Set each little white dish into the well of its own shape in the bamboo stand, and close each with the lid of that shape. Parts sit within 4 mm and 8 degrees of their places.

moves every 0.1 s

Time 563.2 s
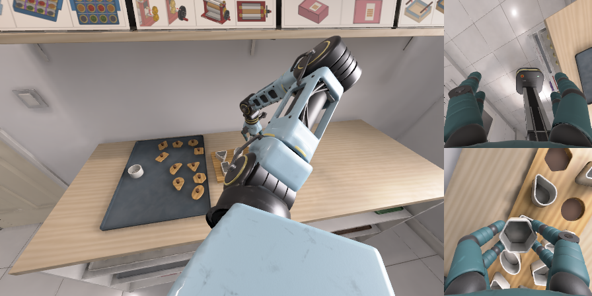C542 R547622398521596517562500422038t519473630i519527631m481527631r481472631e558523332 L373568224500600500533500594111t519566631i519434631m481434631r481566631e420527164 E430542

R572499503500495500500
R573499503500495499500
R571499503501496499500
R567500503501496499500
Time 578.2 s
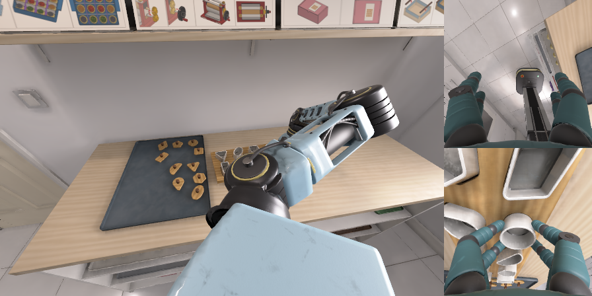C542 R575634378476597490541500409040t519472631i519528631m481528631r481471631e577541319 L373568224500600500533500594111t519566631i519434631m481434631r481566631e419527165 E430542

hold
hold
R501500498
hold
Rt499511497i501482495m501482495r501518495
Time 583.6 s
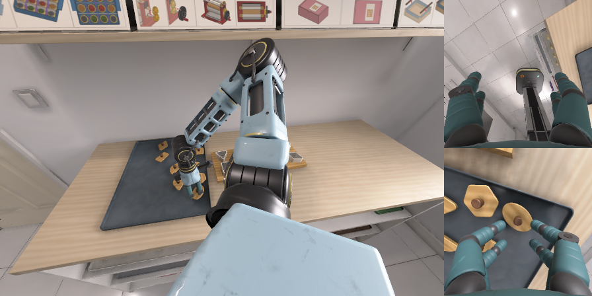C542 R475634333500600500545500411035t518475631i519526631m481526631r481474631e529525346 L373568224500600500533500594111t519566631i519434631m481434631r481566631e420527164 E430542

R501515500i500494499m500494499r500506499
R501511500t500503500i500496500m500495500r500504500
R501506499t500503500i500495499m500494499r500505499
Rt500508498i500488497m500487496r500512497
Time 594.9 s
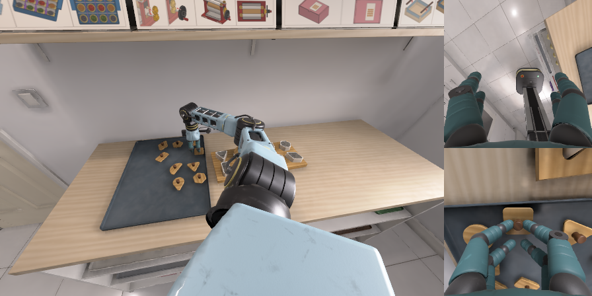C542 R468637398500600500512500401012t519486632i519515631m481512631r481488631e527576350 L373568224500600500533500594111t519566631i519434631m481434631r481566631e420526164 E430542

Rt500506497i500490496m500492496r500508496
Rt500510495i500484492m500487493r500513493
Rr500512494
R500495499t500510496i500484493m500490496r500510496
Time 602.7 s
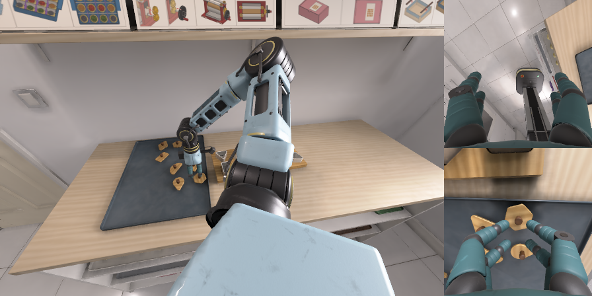C542 R475630353500600500520500402025t519479631i519521631m481520631r481480631e533525345 L373568224500600500533500594111t519566631i519434631m481434631r481566631e420526164 E430542

R498504498501501500500
R496510497501502500500
R496515497500502500500
R498517498
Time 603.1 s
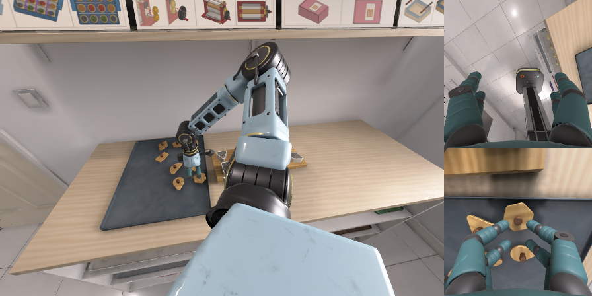C542 R474634352500600500519500402025t519479631i519521631m481520631r481480631e531527346 L373568224500600500533500594111t519566631i519434631m481434631r481566631e420526164 E430542

R500515499500501500500
R501511499
R501506499
hold
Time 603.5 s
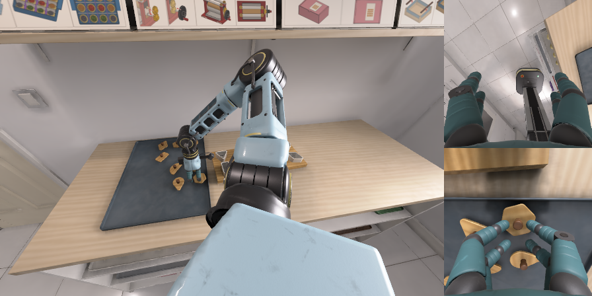C542 R474637352500600500518500402025t519479631i519521631m481520631r481480631e530530348 L373568224500600500533500594111t519566631i519434631m481434631r481566631e420526164 E430542

R501500499
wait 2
Rt500510500i500490500m500490500r500510500
Rt500502499i500496499m500496499r500504499
Rt500503500i500497500m500497500r500503500
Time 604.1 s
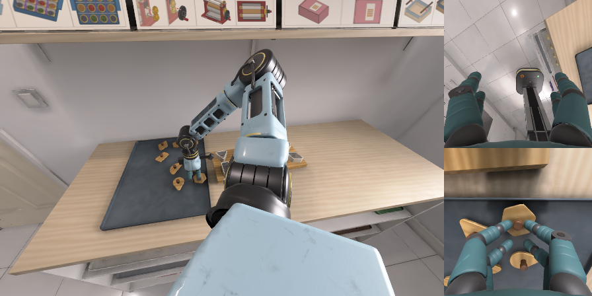C542 R474638352500600500518500402015t519484631i519516631m481515631r481485631e530531348 L373568224500600500533500594111t519566631i519434631m481434631r481566631e420526164 E430542

Rt500504500i500496500m500496500r500504500
Rt500503501i500497501
Rt500504500i500496500
Rt500502499i500497499m500498499r500502499
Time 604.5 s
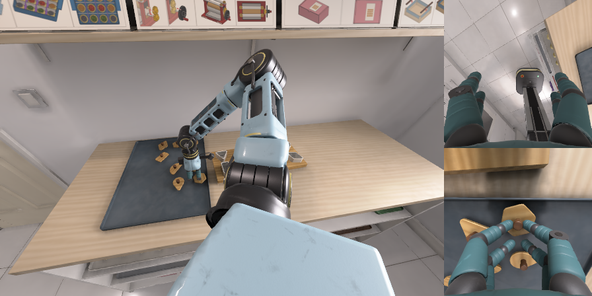C542 R474637352500600500518500402013t519486631i519514631m481512631r481488631e530530348 L373568224500600500533500594111t519566631i519434631m481434631r481566631e420526164 E430542

Rt500506497i500490496m500493497r500508497
Rt500510496i500485493m500487494r500513494
Rt500510496i500485493r500512494
R501495499t500510496i500484493m500490496r500509496
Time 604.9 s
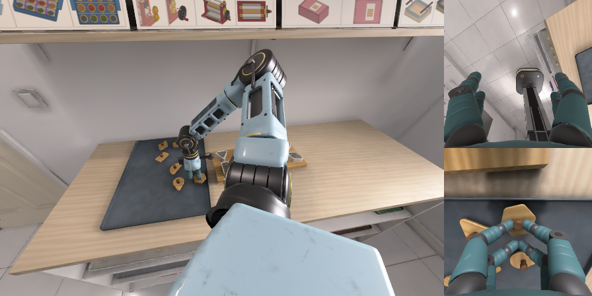C542 R474638352500600500518500402010t519487630i519513630m481506628r481494628e530530348 L373568224500600500533500594111t519566631i519434631m481434631r481566631e420526164 E430542

R501487499
R501475499
R501462498
R505456500
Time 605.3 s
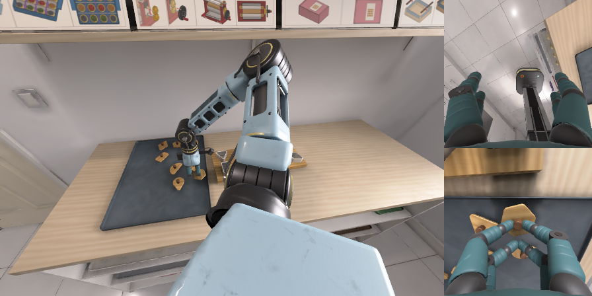C542 R474629352500600500518500402010t519487630i519513631m481506628r481494628e532526345 L373568224500600500533500594111t519566631i519434631m481434631r481566631e420526164 E430542

R512460503500499500500
R525469509500498500500
R541479516500496500500
R554487522500496499500
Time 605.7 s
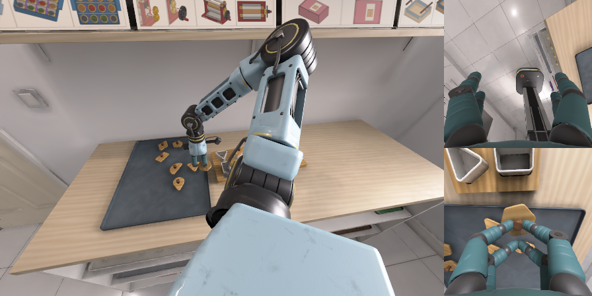C542 R483619356499600501521501402010t519487630i519513631m481506628r481494628e540517339 L373568224500600500533500594111t519566631i519434631m481434631r481566631e420526164 E430542

R561493525500495499500
R563497526500495499500
R564499526500495499500
R564500526500495499500
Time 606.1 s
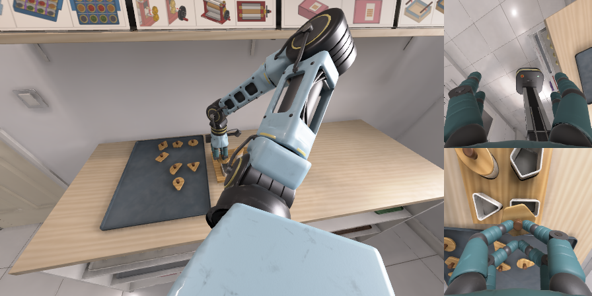C542 R503618366499600500526500404010t519487630i519513631m481506628r481494628e550514331 L373568224500600500533500594111t519566631i519434631m481434631r481566631e420527164 E430542

R564499526500495499500
R565499526500494499500
R565499526501494499500
R565499526501495499500
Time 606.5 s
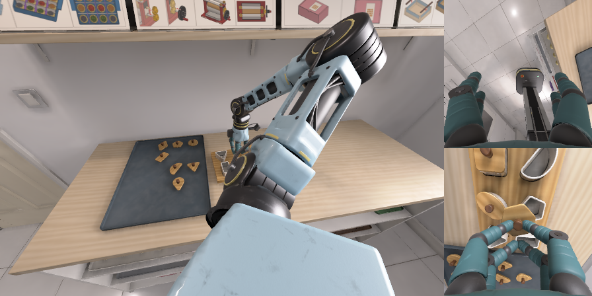C542 R525618375499600500533500405010t519487630i519513631m481506628r481494628e558515325 L373568224500600500533500594111t519566631i519434631m481434631r481566631e420527164 E430542

R565500526501495499500
R565500526501495499500
R565499527501494499500
R564499527501495499500
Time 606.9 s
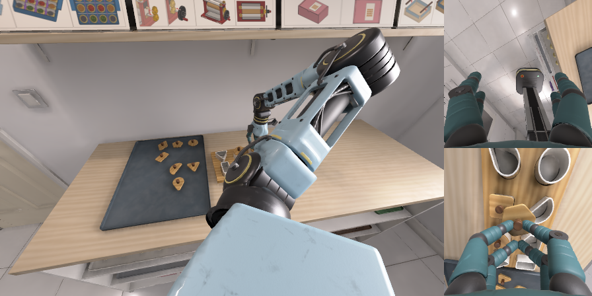C542 R546618384499600500538501408010t519487630i519513631m481506628r481494628e565520323 L373568224500600500533500594111t519566631i519434631m481434631r481566631e419527164 E430542

R564499526500495498500
R564499526500495498500
R565499526501494498500
R562500525501495499500
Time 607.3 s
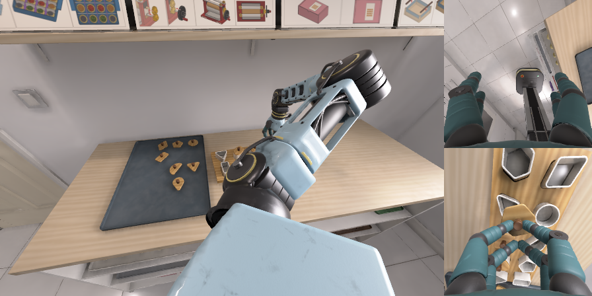C542 R567618394499600500544500410010t519487630i519513631m481506628r481494628e568527325 L373568224500600500533500594111t519566631i519434631m481434631r481566631e419527164 E430542

R557500523501495499500
R547501519501496499500
R534502514
R521502508501498498500
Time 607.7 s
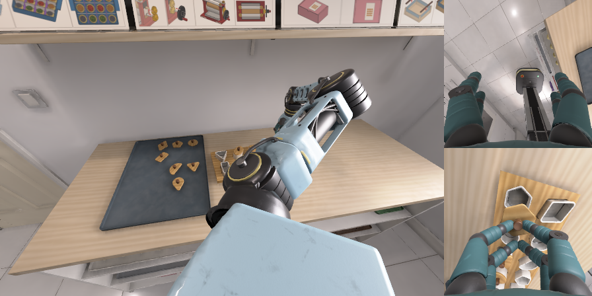C542 R582619400499600500547500412010t519487630i519513631m481506628r481494628e569536329 L373568224500600500533500594111t519566631i519434631m481434631r481566631e419527164 E430542

hold
hold
R502499500
hold
hold
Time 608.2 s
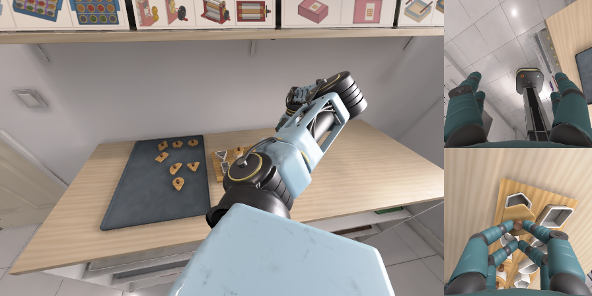C542 R584619401500600500548500412010t519487630i519513631m481506628r481494628e568538330 L373568224500600500533500594111t519566631i519434631m481434631r481566631e419527164 E430542

R506503502500499500500
R510507504500498501500
R512512504
R510515504500498501500
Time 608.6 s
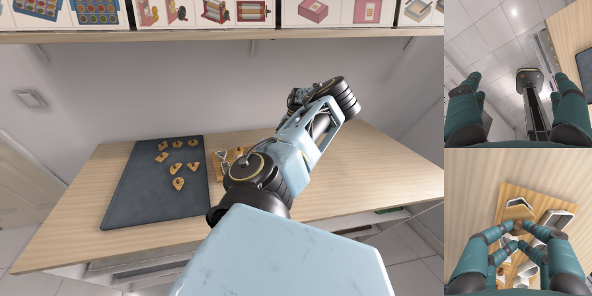C542 R586621402499600500550500413010t519487630i519513631m481506628r481494628e568541332 L373568224500600500533500594111t519566631i519434631m481434631r481566631e419527164 E430542

R506515502
R503512500
R501509499
R501507499
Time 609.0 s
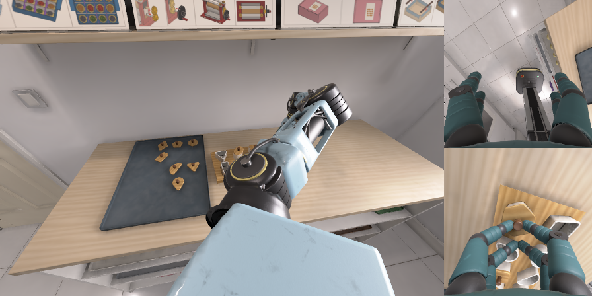C542 R587626403499600500551500414010t519487630i519513631m481506628r481494628e567545334 L373568224500600500533500594111t519566631i519434631m481434631r481566631e419527164 E430542

R501506498
R500505499
R500503499
R501502499
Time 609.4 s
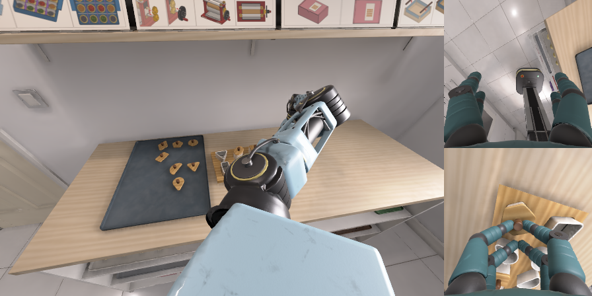C542 R588628403499600500551500414010t519487630i519513631m481506628r481494628e567546335 L373568224500600500533500594111t519566631i519434631m481434631r481566631e419527165 E430542

hold
hold
Rt500507498i500487495m500494497r500507497
Rt500502499i500496498m500498499r500502499
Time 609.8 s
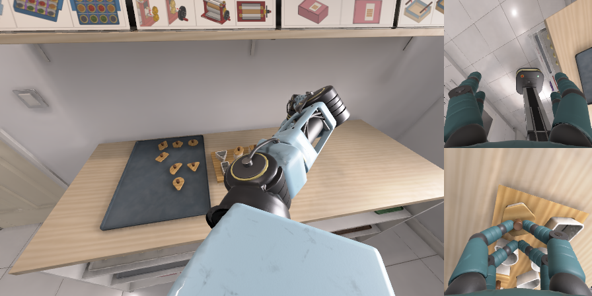C542 R588628403499600500550500414010t519487631i519513631m481506629r481494629e567546334 L373568224500600500533500594111t519566631i519434631m481434631r481566631e419527165 E430542

Rt500499500i500501500m500501500r500499500
Rt500497500i500503500m500503500r500497500
Rt500495500i500505500m500505500r500495500
Rt500493500i500507500m500510501r500490501
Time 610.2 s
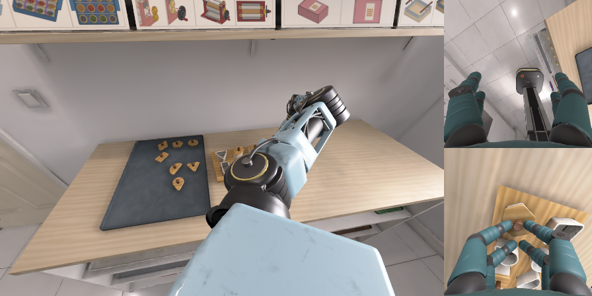C542 R588628403499600500550500414018t519483631i519517631m481510629r481490629e567546334 L373568224500600500533500594111t519566631i519434631m481434631r481566631e419527164 E430542

Rt500496500i500504500m500510502r500490502
Rm500509502r500492502
R500498498r500495501
R500491499
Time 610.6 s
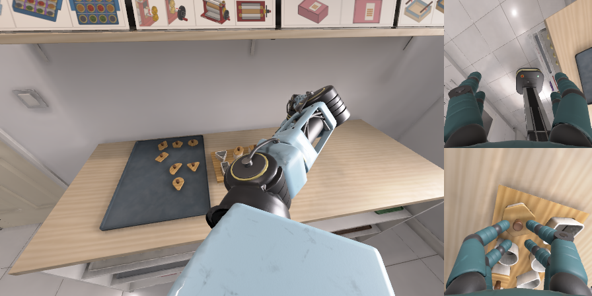C542 R587628403499600500551500414025t519480631i519520631m481519631r481481631e567546334 L373568224500600500533500594111t519566631i519434631m481434631r481566631e419527164 E430542

R498484499
R488479501e501488496
R474479503500499500500m500501500e499485497
R457484507500498500500e495486501
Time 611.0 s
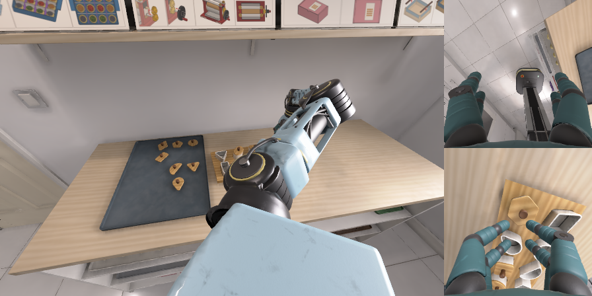C542 R582622404499600500551500414025t519480631i519520631m481520631r481480631e567542333 L373568224500600500533500594111t519566631i519434631m481434631r481566631e419527164 E430542

R443490510500498500500
R434495512500498500500
R431498512500498501500
R430499512500498501500
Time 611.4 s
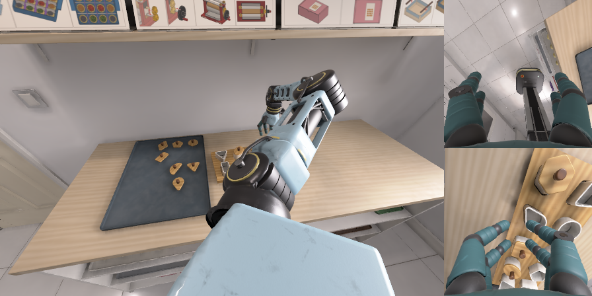C542 R560620408500600500553500415025t519480631i519520631m481520631r481480631e563538336 L373568224500600500533500594111t519566631i519434631m481434631r481566631e419527164 E430542

R431499512500498501500
R431500512500498501500
R431500512501498501500
R430500512501498501500
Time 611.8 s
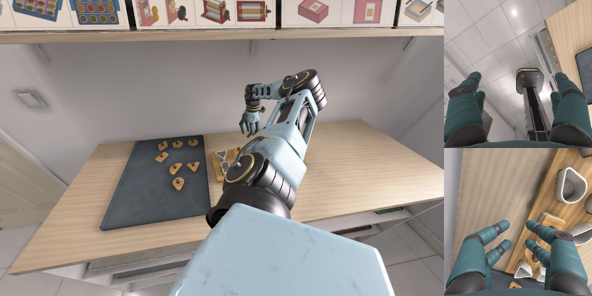C542 R537620413500600500555500417025t519480631i519520631m481520631r481480631e555539341 L373568224500600500533500594111t519566631i519434631m481434631r481566631e419527164 E430542

R430499512501498500500
R431500512500498500500
R432500512500498501500
R436501511500498501500
